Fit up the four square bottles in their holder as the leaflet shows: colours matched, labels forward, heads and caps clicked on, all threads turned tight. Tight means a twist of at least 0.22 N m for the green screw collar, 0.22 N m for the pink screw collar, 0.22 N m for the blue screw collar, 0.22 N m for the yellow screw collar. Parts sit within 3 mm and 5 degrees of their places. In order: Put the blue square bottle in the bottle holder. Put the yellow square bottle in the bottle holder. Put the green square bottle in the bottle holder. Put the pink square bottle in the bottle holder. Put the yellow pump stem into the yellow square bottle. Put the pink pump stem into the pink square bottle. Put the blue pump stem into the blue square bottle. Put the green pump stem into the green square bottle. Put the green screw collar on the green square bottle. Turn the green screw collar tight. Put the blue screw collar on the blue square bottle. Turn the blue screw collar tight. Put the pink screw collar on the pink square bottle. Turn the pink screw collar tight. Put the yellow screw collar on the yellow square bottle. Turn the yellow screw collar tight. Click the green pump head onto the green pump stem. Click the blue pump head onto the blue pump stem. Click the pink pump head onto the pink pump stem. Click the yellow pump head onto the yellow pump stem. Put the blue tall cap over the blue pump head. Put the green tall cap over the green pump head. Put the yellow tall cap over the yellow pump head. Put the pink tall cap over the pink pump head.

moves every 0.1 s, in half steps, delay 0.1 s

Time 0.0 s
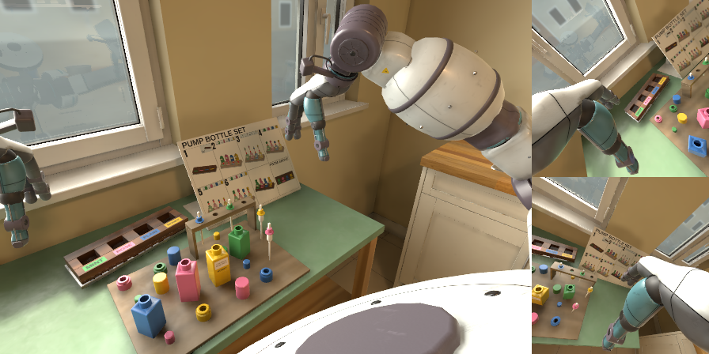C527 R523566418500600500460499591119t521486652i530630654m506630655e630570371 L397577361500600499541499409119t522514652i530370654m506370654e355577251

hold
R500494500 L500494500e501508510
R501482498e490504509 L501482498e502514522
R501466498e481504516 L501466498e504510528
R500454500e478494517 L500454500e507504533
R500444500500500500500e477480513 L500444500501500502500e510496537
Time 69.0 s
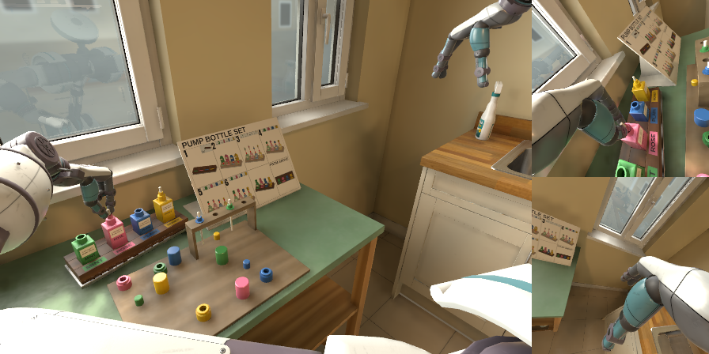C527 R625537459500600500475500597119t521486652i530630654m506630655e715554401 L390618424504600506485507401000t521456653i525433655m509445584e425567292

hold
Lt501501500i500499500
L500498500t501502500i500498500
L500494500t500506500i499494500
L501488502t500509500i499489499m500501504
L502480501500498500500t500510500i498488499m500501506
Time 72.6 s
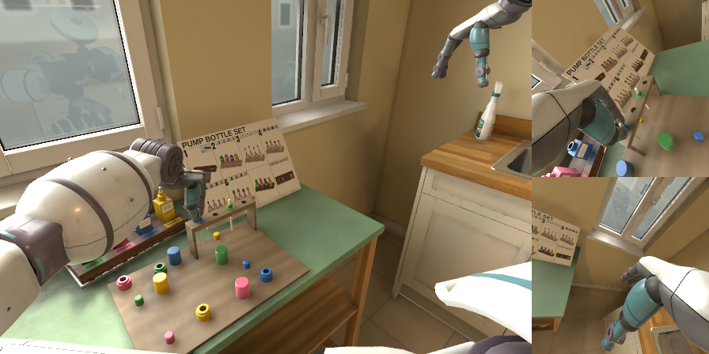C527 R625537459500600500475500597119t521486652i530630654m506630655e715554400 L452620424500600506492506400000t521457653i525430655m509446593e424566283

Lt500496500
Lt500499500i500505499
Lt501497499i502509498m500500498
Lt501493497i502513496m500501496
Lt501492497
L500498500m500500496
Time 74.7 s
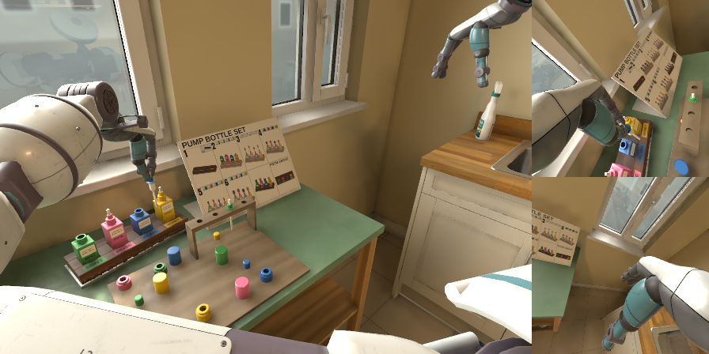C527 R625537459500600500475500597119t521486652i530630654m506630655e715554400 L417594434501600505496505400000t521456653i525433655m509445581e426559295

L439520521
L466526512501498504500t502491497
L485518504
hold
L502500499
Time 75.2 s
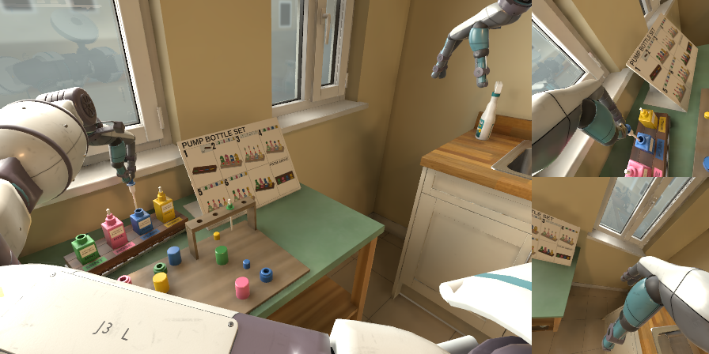C527 R624537459500600500475500597119t521486652i530630654m506630655e715554401 L403599439500600505497505400000t521456653i525434655m509444579e427560301

hold
hold
hold
L499504502501500496500
L499512502500500492500
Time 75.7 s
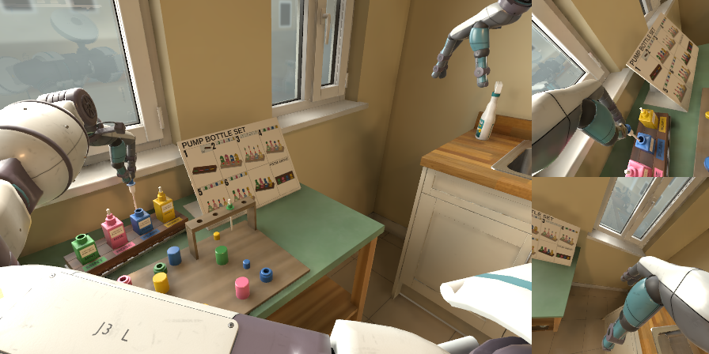C527 R625537459500600500475500597119t521486652i530630654m506630655e715554400 L403599439500600505497505400000t521456653i525434655m509444579e427560301

L499526502
L499538502
L500550500
L500558500
L499556498e498514494
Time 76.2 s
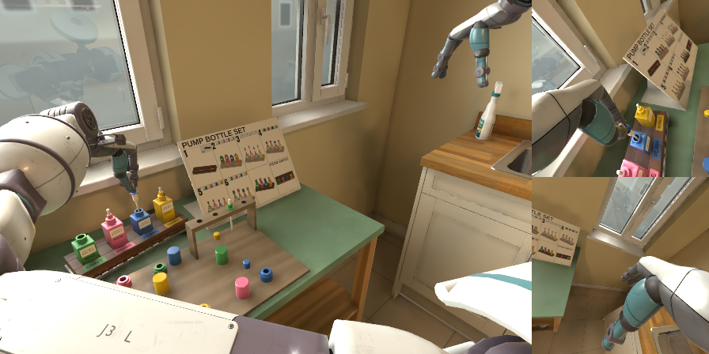C527 R625537459500600500475500597119t521486652i530630654m506630655e715554400 L403608439503600505497505400000t521456653i525434655m509444579e427563302

L500548500502500499500e498508499
L500538500
L502534499
L500526500
L500526500
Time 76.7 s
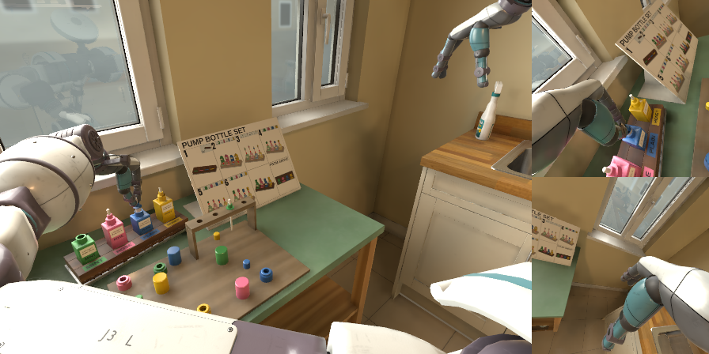C527 R625537459500600500475500597119t521486652i530630654m506630655e715554400 L403619440503600506497506400000t521456653i525434655m509444579e427566301

L500516500
hold
Lt501493498i501507497
L500502500t502495499i501504499
Lt501496499i500503499m500501502
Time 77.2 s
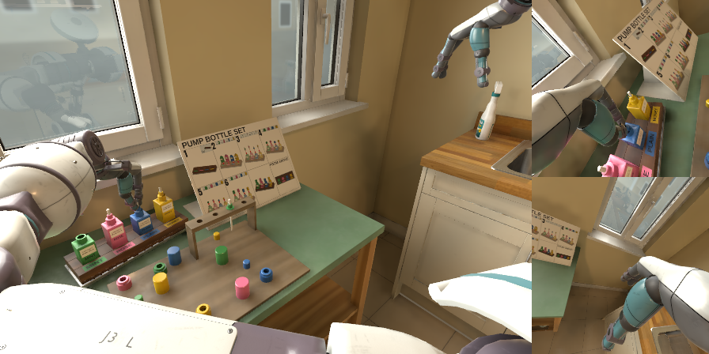C527 R625537459500600500475500597119t521486652i530630654m506630655e715554400 L403621439503600506497506400000t521456653i525433655m509444579e426567301

Lm500501503
Lt500498499i500502499m500500501
L500502500500502500500t500499500i500501500m500499498
L500500500500504500500t500501500i500499500
hold
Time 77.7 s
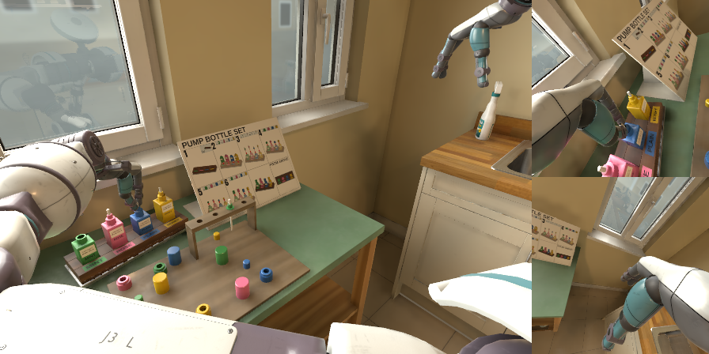C527 R625537459500600500475500597119t521486652i530630654m506630655e715554400 L403621439503600506496506400000t521457653i524432656m509444579e426567301

Lt500501500i500499500
Lt500501500i500499500
L500496500t500505500i499494500m500500501
L500492500t500510500i498488499m500501506
L500484500t500511500i498487499m500501505
L502474499500496500500m500501509
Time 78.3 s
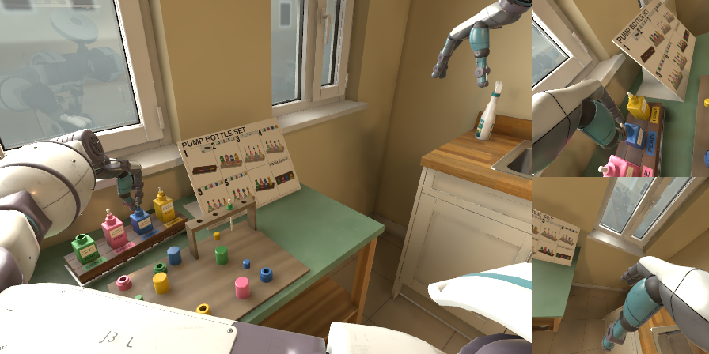C527 R625537459500600500475500597119t521486652i530630654m506630655e715554400 L403621439503600506496506400007t521462653i524426655m509444581e427567301

L523466500t500503500m500500505
L558466500t501499500m500499504
L589472500m500500503e497484480
L604480500501498502500m500500503e497480480
L608484499
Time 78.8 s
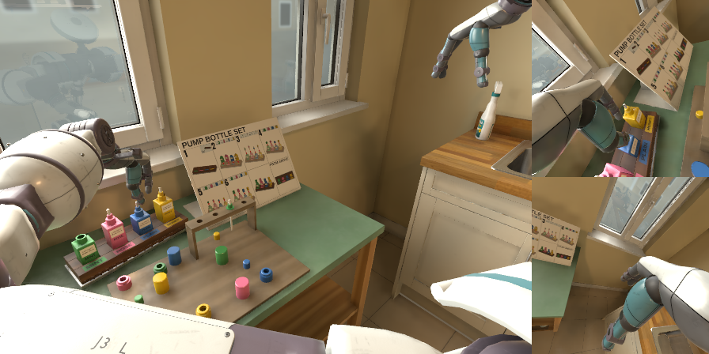C527 R624537459500600500475500597119t521486652i530630654m506630655e715554400 L414614439503600506498506400017t521468653i523417655m509445589e426565298

L610488499m500500502
L610492500498500501500
L610494500
L610494500500500500500e502488514
L610494500500500500500e504486515
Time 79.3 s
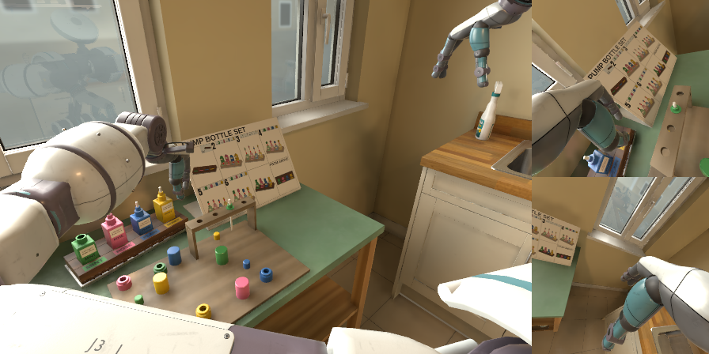C527 R625537459500600500475500597119t521486652i530630654m506630655e715554400 L442611440501600506499506400016t522468653i523417655m509445592e426562297

L608496499e506488521
L599502499500500500500
L577510501
L550520501498500501500
L525520499
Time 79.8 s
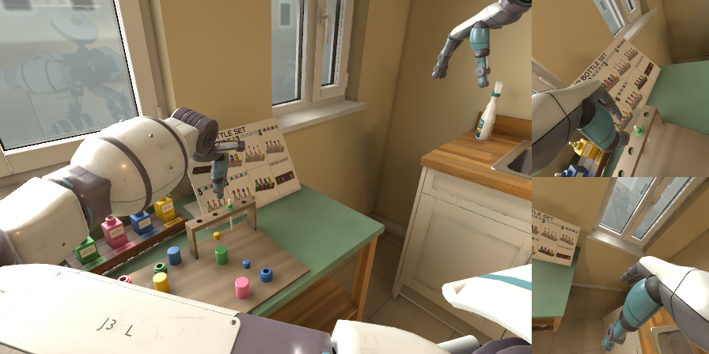C527 R625537459500600500475500597119t521486652i530630654m506630655e715554401 L468610440500600506499506400016t522468653i523417655m509445592e427560302

L508512500500500500500
L500504500
hold
hold
L500516500t500498500i500502500
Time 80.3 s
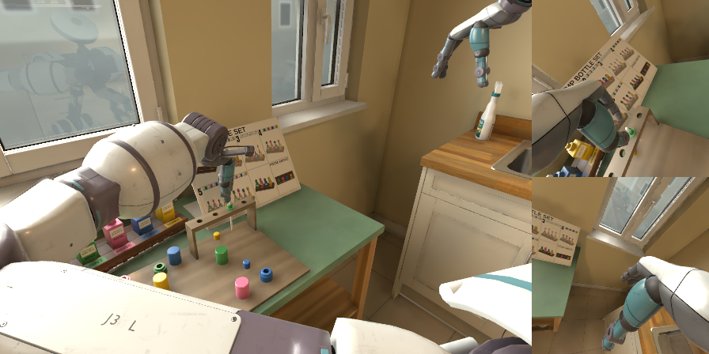C527 R625537459500600500475500597119t521486652i530630654m506630655e715554401 L471613440500600506500506400016t522468653i523417655m509445592e427561303

L499532498t500496500i501504500
L499538498
L500530500t499497500i500504500
L500518500t500497500i500504500
Lt500497500
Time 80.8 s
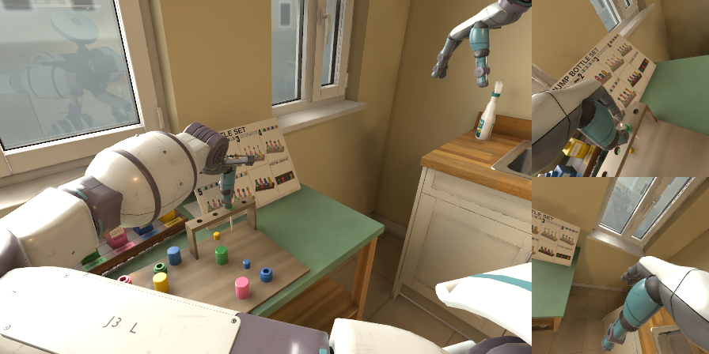C527 R625537459500600500475500597119t521486652i530630654m506630655e715554400 L471620440500600506500506400011t522464653i524421655m509445592e427563303

Lt500497500i500504500
Lt500497500i501504500
L500500500t500497500i501504500
Lt500497500i501504500
Lt500497500i500504500
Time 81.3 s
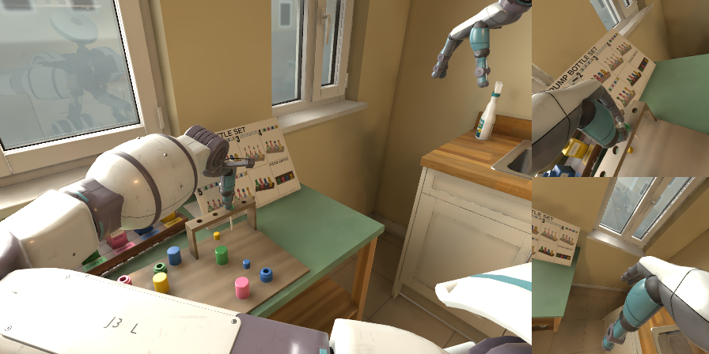C527 R625537459500600500475500597119t521486652i530630654m506630655e715554400 L471620439500600506500506400003t522459653i524427655m509445592e427564303

Lt500497500i500504500
Lt499496500i500504500
Li500499500
Lt500499500i500502499
Lt501496499i501506498m500501498
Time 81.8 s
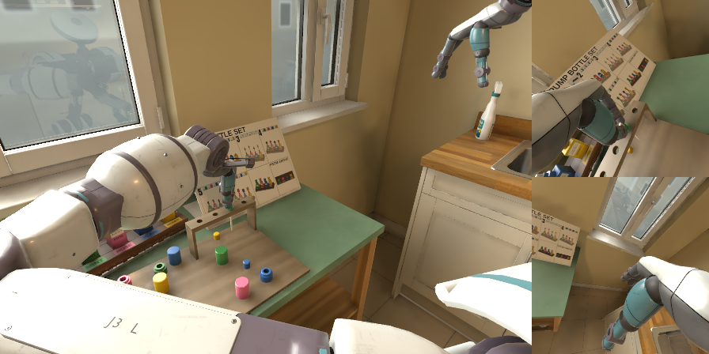C527 R625537459500600500475500597119t521486652i530630654m506630655e715554400 L471620440500600506500506400000t521456653i524430655m509445592e427564303

Lt501493498i502510497m500501496
Lt501493497
L500498500t501492497i501509497m500500496
L500490500m500500496
L500476500t501492498m500500496e499484498
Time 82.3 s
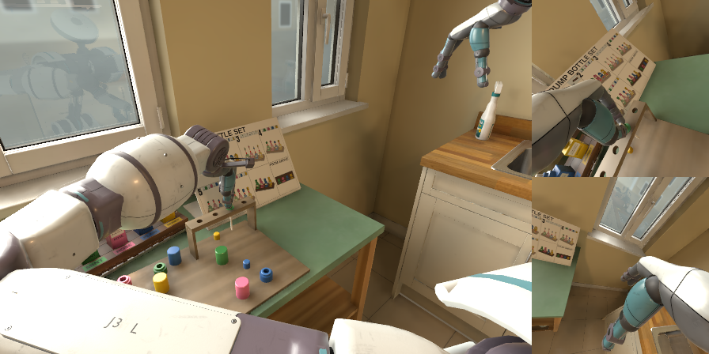C527 R625537459500600500475500597119t521486652i530630654m506630655e715554400 L471620440500600506500506400000t522455653i525432655m509446588e427564303

L500460500m500500496
L500434500
L498414499m500500496
L484406494500498500500
L463416487e500474485
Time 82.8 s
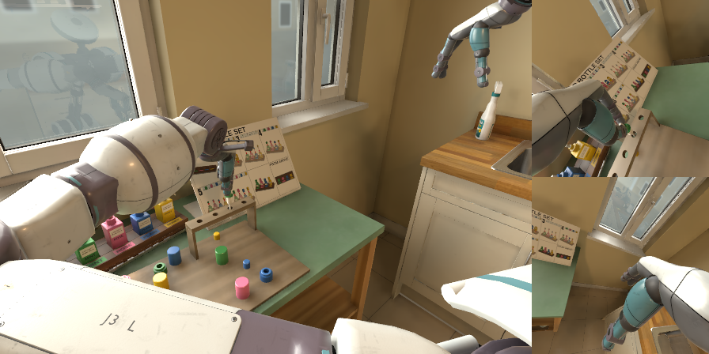C527 R625537459500600500475500597119t521486652i530630654m506630655e715554401 L471607440500600506500506400000t521455653i525433654m509446582e427559303

L425444477498496501500m500499498e493484460
L393474467498494501500
L375492460500494500500
L372500459500494500500
L372498459500494500500e493510444
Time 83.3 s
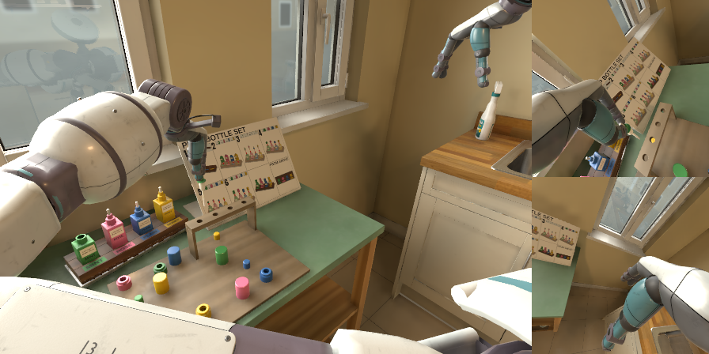C527 R625537459500600500475500597119t521486652i530630654m506630655e715554401 L450595433499600506503506400000t521455653i525433654m509445579e426558293

L373498461500492500500e495506452
L373498461500492500500e496506457
L372500459498494501500
L372498459501494502500
L372498459501492502500
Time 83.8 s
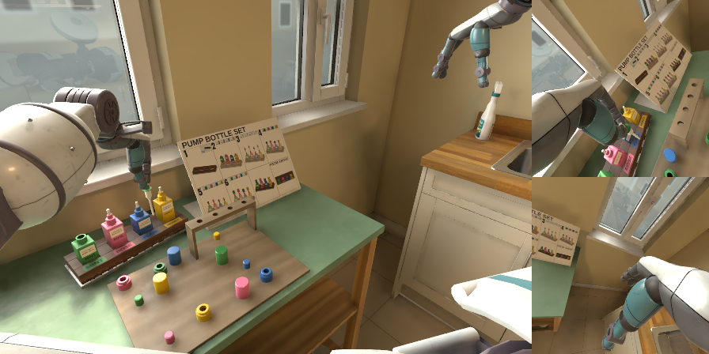C527 R625537459500600500475500597119t521486652i530630654m506630655e715554400 L417594422500600505509505401000t521455653i525433654m509445579e424561281

L375500460
L379498461498494501500e502498493
L393506466499494502500e501496496
L411510473501494502500
L441520481
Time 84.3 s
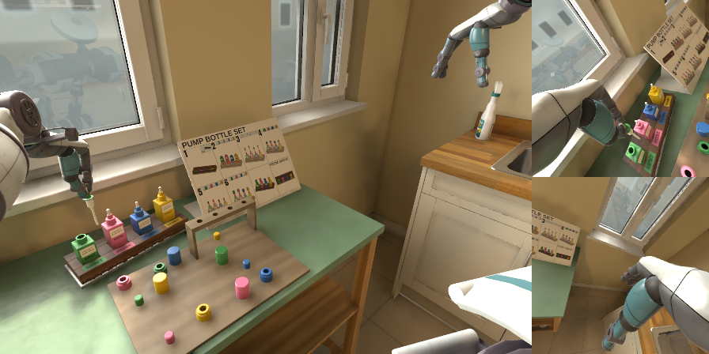C527 R625537459500600500475500597119t521486652i530630654m506630655e715554400 L386594412499600505514505401000t521455653i525433654m509445579e424562277

L468526490
L487518497
Lt502491498i501508498m500499500
hold
L502500499
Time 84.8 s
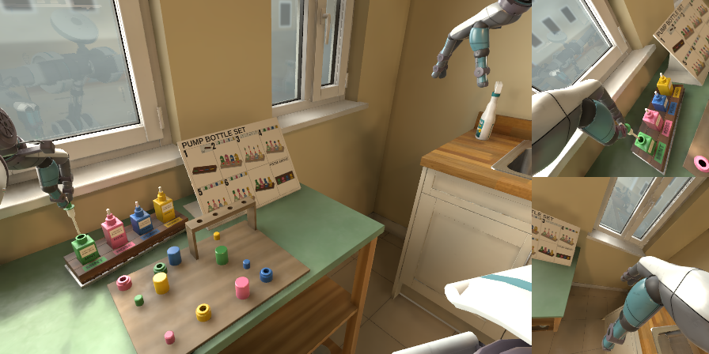C527 R625537459500600500475500597119t521486652i530630654m506630655e715554401 L377598409499600506516506401000t522455653i525432655m509445579e424563277

L502502499500498500500
L501506502499498498500
L501512502
L501524502499500498500
L500536500
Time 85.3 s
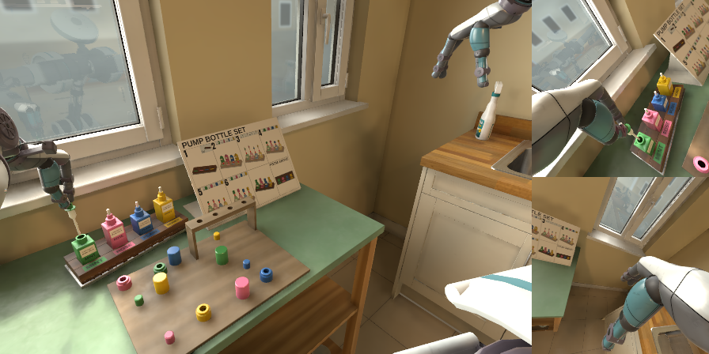C527 R625537459500600500475500597119t521486652i530630654m506630655e715554400 L377600409500600505517505402000t522455653i525432655m509444579e424563278

L500550500
L500560500
L500558500
L500548500
L500538500
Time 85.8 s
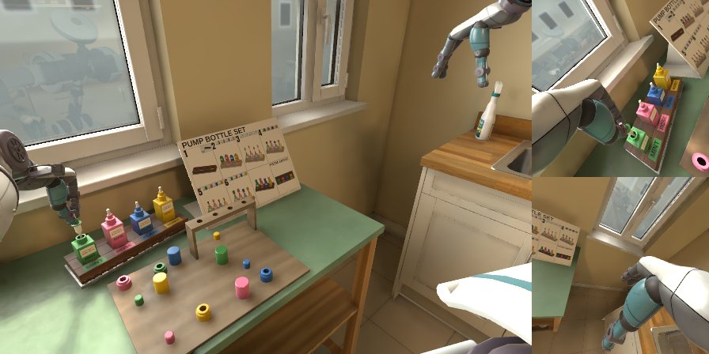C527 R625537459500600500475500597119t521486652i530630654m506630655e715554400 L377612409500600505517505402000t522455653i525432655m509444579e424566277

L500530500
L499528498
L499526498
L500516500
L500508500
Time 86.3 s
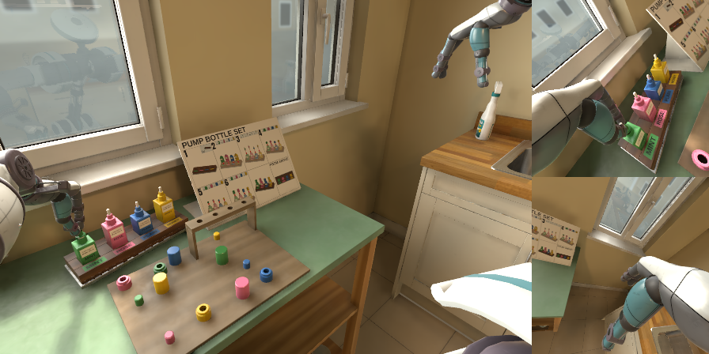C527 R625537459500600500475500597119t521486652i530630654m506630655e715554400 L377621409500600505517505402000t522455653i525432655m509444579e424568276

L500502500
hold
Lt502494498i501506498
L500502500500502500500t500498499i500502499
L500500500500504500500t500501500i500499500e499492502
hold
Lt500501500i500499500
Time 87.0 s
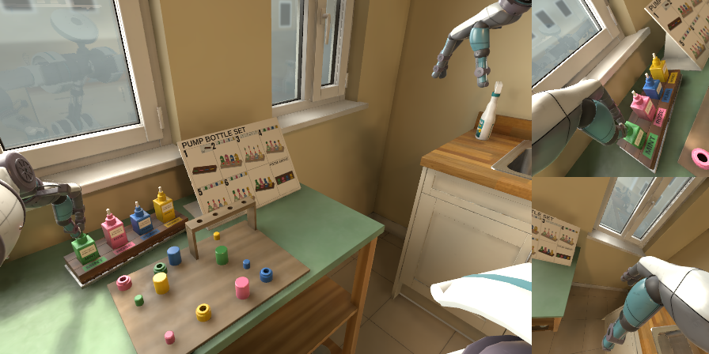C527 R625537459500600500475500597119t521486652i530630654m506630655e715554400 L377621409500600505515505401000t522456653i524431655m509444579e424567276

Lt500501500i500499500
L502498499t500503500i499497500
L502494499t500507500i499491500m500501503
L500490500500498500500t500509500i499489500m500501504
L500484500t500508500i499490500m500501509
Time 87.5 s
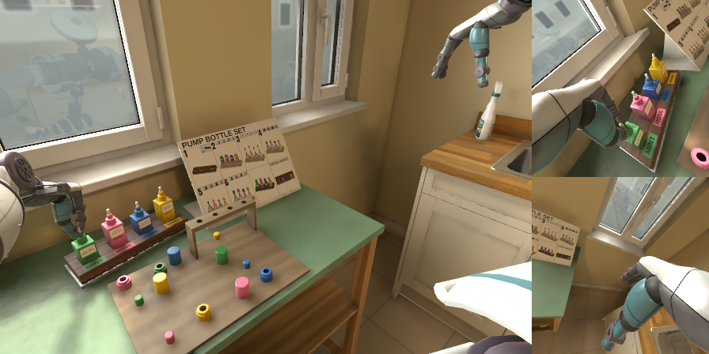C527 R625537459500600500475500597119t521486652i530630654m506630655e715554400 L378621409500600505515505401006t521461653i524425655m509445581e424567276

L500476500500496500500t500504500i499495500m500501505
L500462500t500501500m500500503
L500454500m499500503
L500456500
L500468500m500500503
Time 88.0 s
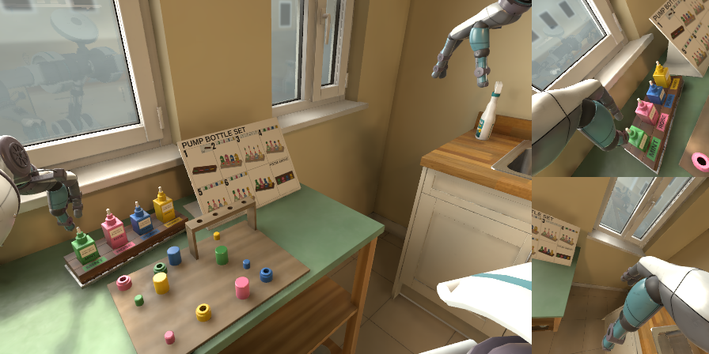C527 R625537459500600500475500597119t521486652i530630654m506630655e715554400 L378612409500600505517505402015t521467653i523418655m509446588e424566276

L501482502m500500503
hold
Lm500500502
L500500500
Lm500500501
Lt500505501i500493501m500500505
Lt500519503i499478502m499497524
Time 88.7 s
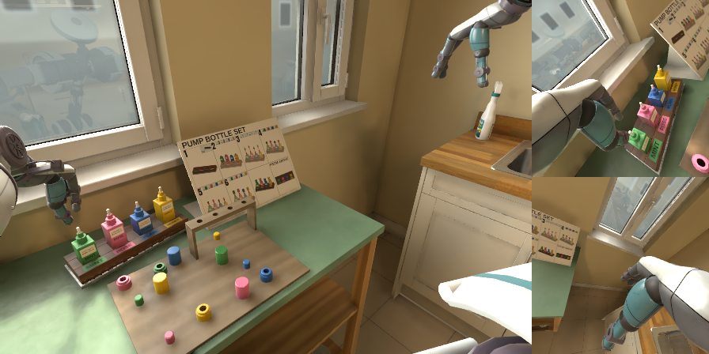C527 R625537459500600500475500597119t521486652i530630654m506630655e715554400 L378609409500600505517505402015t521467653i523417655m509446593e424565276

Lt500531502i506465501m497471550
Lt500539497i507464497m499438553
Lt500529496i507475496m502432533
Li506488497m503462509
Lm502480500
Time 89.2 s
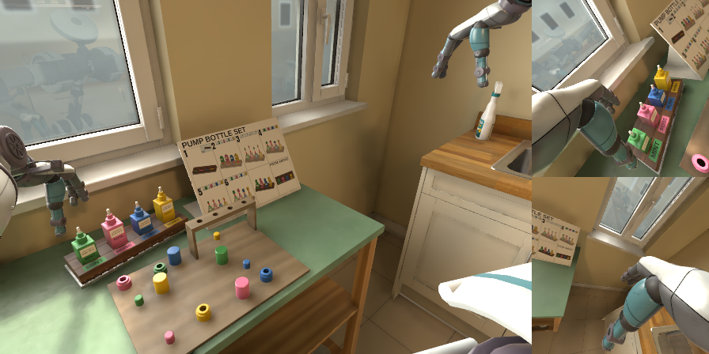C527 R625537459500600500475500597119t521486652i530630654m506630655e715554400 L378609409500600505517505402114t521511653i530372654m508382655e424565276

hold
hold
Li501500500
hold
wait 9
L512492499500494500500t500495501i500504501m500501500
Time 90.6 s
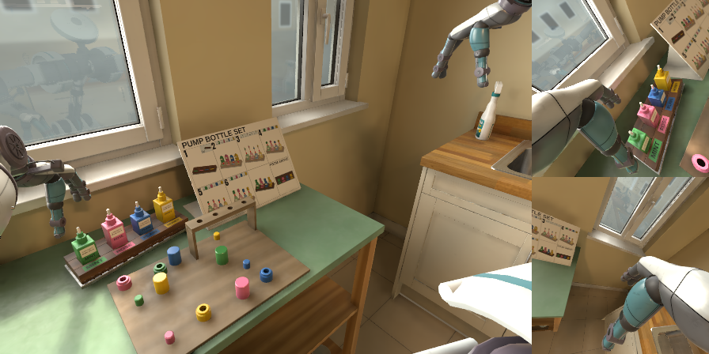C527 R625537459500600500475500597119t521486652i530630654m506630655e715554400 L378609409500600505517505402119t521514652i534370653m509370655e424565276

L526486497500486500500t500491501i500508501m500504500
L544486494500476500500t500489501i500511501m500508500
L557494490500468500500t500489500i500510500m500510500
L570502491498462501500t500490500i500510500m500511500
L576508491498456501500t500490500i500510500m500510500
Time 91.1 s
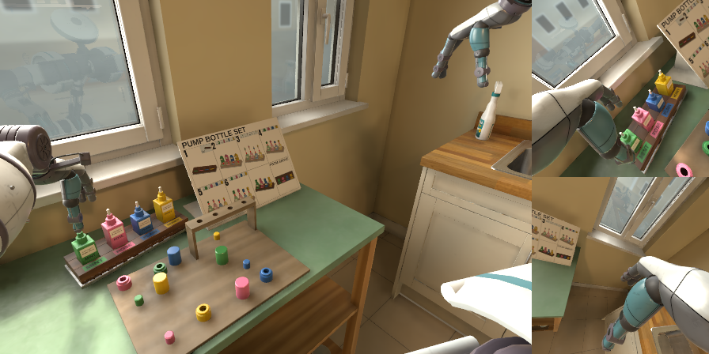C527 R625537459500600500475500597119t521486652i530630654m506630655e715554400 L387607408499600505536505407097t521499653i534384655m509380654e424565271

L583512491498454501500t500490500i500510500m500510500
L584516489498454501500t500489500i500510500m500510500
L584520489498454501500t500489500i500510500m500511500
Re499500498 L580524490498454499500t500490500i500510500m500511500e500492521
L575534492498456499500t500498500i500505500m500511500e496492532
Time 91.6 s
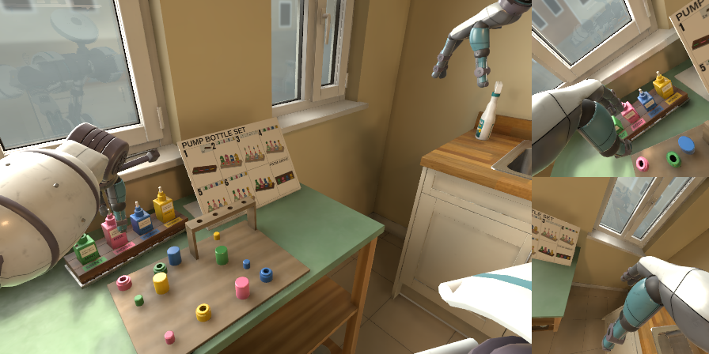C527 R625537459500600500475500597119t521486652i530630654m506630655e715554400 L409611405496600503571505429064t521483653i534401655m509397655e424566268

L569546493498460499500t500498500i500504500m500505500e498496536
L560564494496468499500t500498500m500504500e498502538
L548568495496472499500i500503500m500501500
L536572496498478499500t500501500i500501500m500501500
L528574496498484499500t501500500m500501500
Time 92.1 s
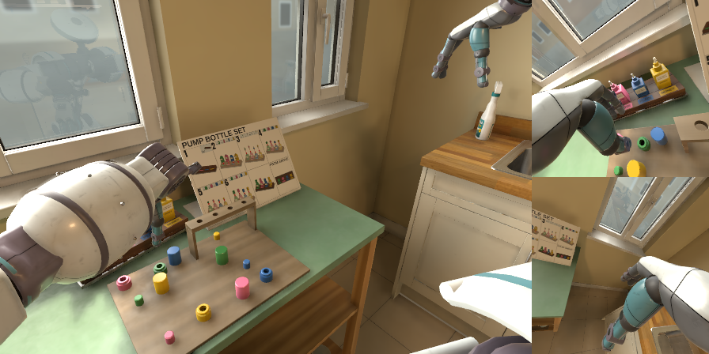C527 R625537459500600500475500597119t521486652i530630654m506630655e715554401 L424624403496600501589505455053t521479653i534407655m509405655e424566275

L518568499498490501500t500499500i500499500
L512560499
L506550498500498500500
L502538499
L500520500
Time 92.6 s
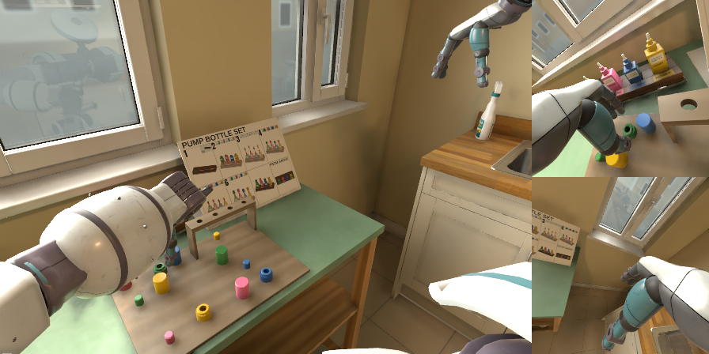C527 R625537459500600500475500597119t521486652i530630654m506630655e715554401 L428640402495600501592505461052t521479653i534406655m509406654e424569280

hold
hold
hold
L498518501t500497500i500504500m500504500
L496534499t500495500i500505500m500505500e500498508
L498540499498500499500i500505500m500505500e500498508
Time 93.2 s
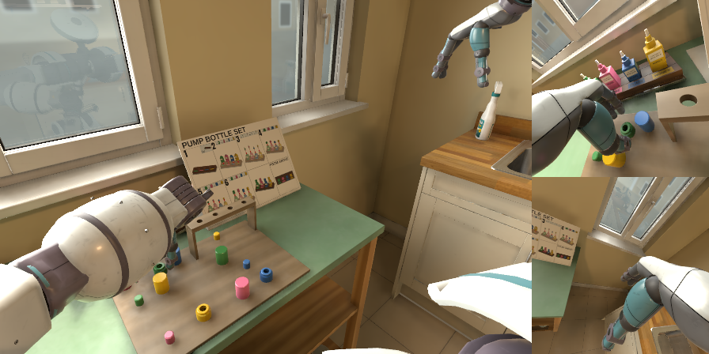C527 R625537459500600500475500597119t521486652i530630654m506630655e715554401 L428642402495600501592505461051t521478653i534407655m509407655e424570281

L500530500t500496500i500505500m500505500
L502520499t500496500i500505500m500505500
Lt500496500i500505500m500505500
Lt500496500i500505500m500505500
L498504501t500495500i500506500m500505500
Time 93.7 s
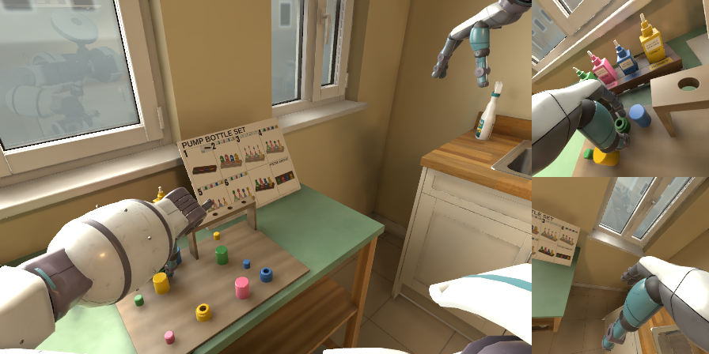C527 R625537459500600500475500597119t521486652i530630654m506630655e714555401 L428649402496600500592503461036t521472653i534415655m509416655e424570282

Lt500495500i500506500m500505500
Lt500494500i500506500m500505500
Lt500498500i500501500m500505500
Lt500497499i500502499m500501499
Lt501488497i499506498m500503498
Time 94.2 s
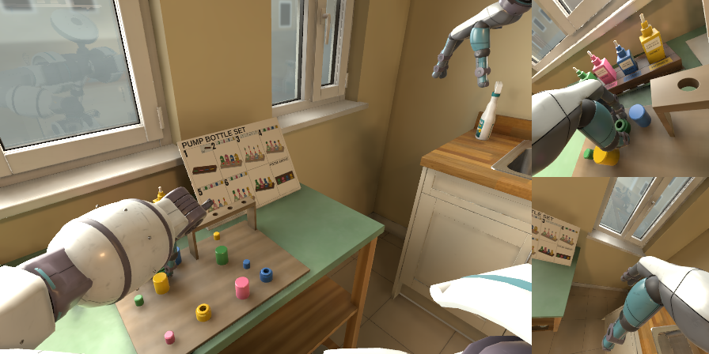C527 R625537459500600500475500597119t521486652i530630654m506630655e714555401 L428649402496600500592503461028t521470654i534422655m509423655e424570282

Lt502479495i498510497m500507497
Lt502473493i498512497m500510496
L498502501i498512496
L498498501m499511496
L498494501i498513496
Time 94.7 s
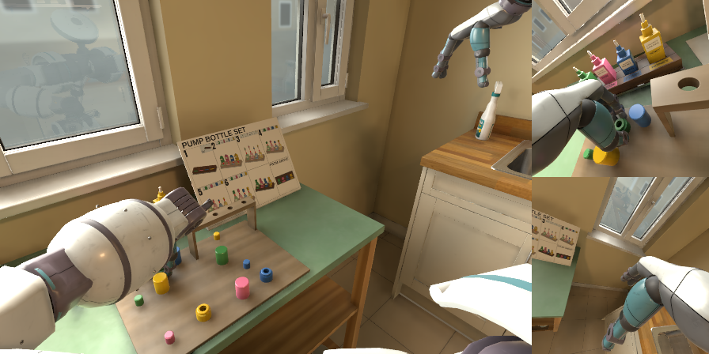C527 R625537459500600500475500597119t521486652i530630654m506630655e714555401 L427649402496600500592503461024t521467653i534423655m509423654e424570282

L494480502501496502500t503476493i498512496
L488466501501490502500
L470450504500472500500
L452442507500454500500
L439440511500442500500
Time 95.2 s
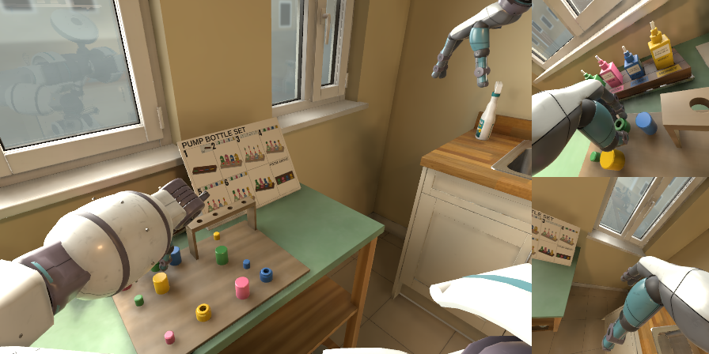C527 R625537459500600500475500597119t521486652i530630654m506630655e714555401 L424643402496600500595504469024t520467653i534423655m509423654e424569283

L434444510498438501500
L432444511498436501500e509478564
L432444511499436502500e512476573
Re503496497 L430444511499436502500
L432448509496436501500
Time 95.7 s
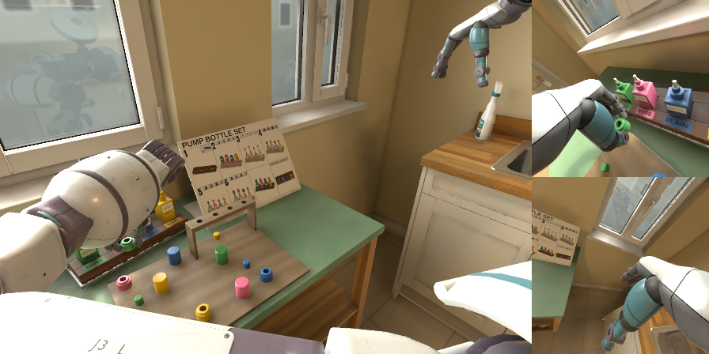C527 R625537459500600500475500597119t521486652i530630654m506630655e714554401 L407627405497600498597504523024t520467653i534423655m509423654e426564297

L431444513499434502500
L432452509499434502500
L430456511498436501500
L432460511496438501500
L436468509497442503500
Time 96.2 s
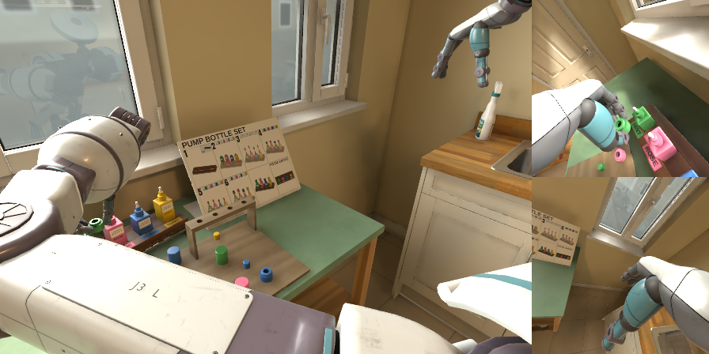C527 R625537459500600500475500597119t521486652i530630654m506630655e715554400 L390614407499600496568504573024t520467653i534423655m509423654e431560317

L444474507499448504500e555442593
L462500504501464504500t504476493i498513496e540474570
L478514504501480504500
L489522499499492502500
hold
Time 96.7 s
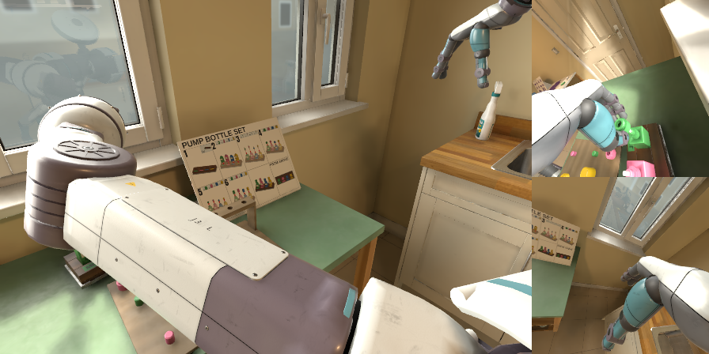C527 R625538459500600500475500597119t521486652i530630654m506630655e714555401 L378612408499600494536506593024t521467653i534423655m509423654e442552337

hold
hold
hold
hold
hold
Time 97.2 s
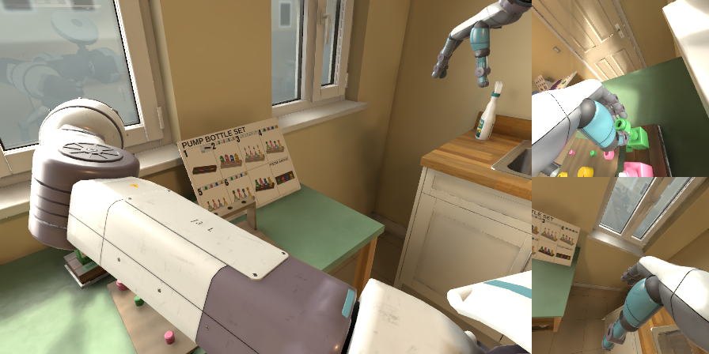C527 R625537459500600500475500597119t521486652i530630654m506630655e714555401 L378612409499600494535506593024t521467653i534423655m509423654e442553337

L498502501
hold
hold
hold
Re505492495 L504506499498500499500e503494503
